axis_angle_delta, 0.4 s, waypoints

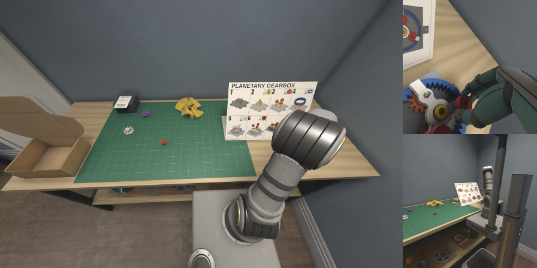R 324 -358 65, 1 1 -100, 13 -99 -1, 18, tips 12 24 104, 20 55 105, 5 54 106. Base. Camera 14 155 616, 61 -2 -79, -4 -100 0

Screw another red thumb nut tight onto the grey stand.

position: 0.1 0.0 0.1; rotation: -0.01 0.01 -1.00 54.3; gripper: 0.3; thumb: 0.1 1.0 -0.2; index: -0.1 -0.6 -0.2; middle: 0.0 -0.8 -0.3
base: 0.0 0.0 0.0
